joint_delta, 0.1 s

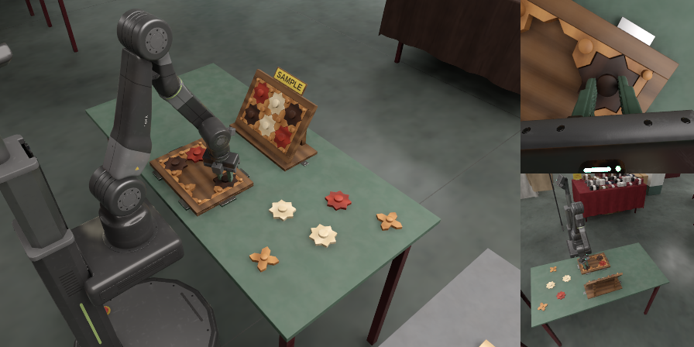R joints -7 30 117 16 22 -40, 417 3 33, 19 12 -97, 55 -84 0, 28. Torso joints 433. Base. Camera -176 -945 1061, 46 58 -67, 79 -62 0

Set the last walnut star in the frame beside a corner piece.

R501501499502501498512
